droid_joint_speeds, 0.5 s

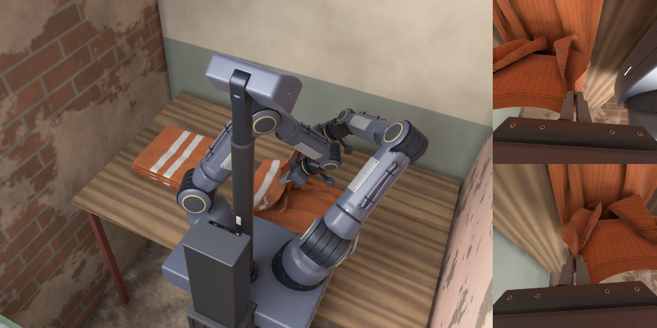R joints 5 45 27 93 -1 41 -76, 498 26 209, 0 63 -77, -100 -1 0, 4. L joints -68 50 -23 102 -20 77 149, 314 29 209, -1 63 -78, -100 -1 0, 4. Torso joints 585. Base. Camera -669 -347 1340, 62 33 -71, 46 -89 0

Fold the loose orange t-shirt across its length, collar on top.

[0.43, 0.15, 0.12, 0.09, 0.05, -0.07, -0.40, 0.97, -0.03, 0.46, 0.08, -0.35, 0.10, 0.10, 0.11, 0.98, 0.000, 0.000, 0.000, 0.000]
